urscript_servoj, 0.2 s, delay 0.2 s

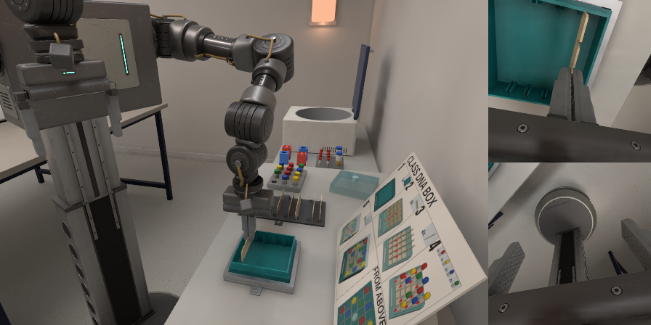R joints 139 19 -125 134 -47 23 -156, 381 -161 1241, 0 0 -100, -8 -100 0, 110. L joints 83 12 -115 87 -63 -5 -81, 510 114 941, 0 0 -100, -91 -41 0, 1. Torso joints 905. Base. Camera 895 -341 1391, -60 70 -39, 76 65 -3
servoj([2.4230, 0.3389, -2.1874, 2.3425, -0.8266, 0.3978, -2.7308]) # right
rq_move(0) # right
servoj([1.4548, 0.2097, -2.0103, 1.5139, -1.1005, -0.0880, -1.4150]) # left
rq_move(253) # left
set_torso([0.905])
set_base([0.000, 0.000, 0.0000])

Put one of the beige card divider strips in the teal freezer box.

servoj([2.4231, 0.3400, -2.1878, 2.3429, -0.8266, 0.3975, -2.7316]) # right
servoj([1.3925, 0.1909, -2.0370, 1.4389, -1.0524, -0.1107, -1.4630]) # left
rq_move(255) # left
